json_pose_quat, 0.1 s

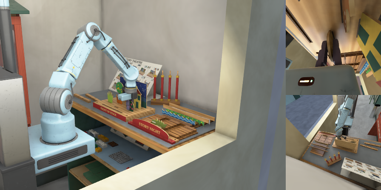R 551 88 61, 0 0 -100, 100 -1 0, 14. Camera -467 -1150 603, 64 71 -28, 75 -67 1
{"arm": {"position": [0.551, 0.088, 0.061], "rotation": [0.001, -0.712, -0.702, 0.000], "gripper": 0.014}}

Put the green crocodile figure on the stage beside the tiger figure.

{"arm": {"position": [0.553, 0.089, 0.070], "rotation": [0.000, -0.712, -0.702, -0.001], "gripper": 0.018}}
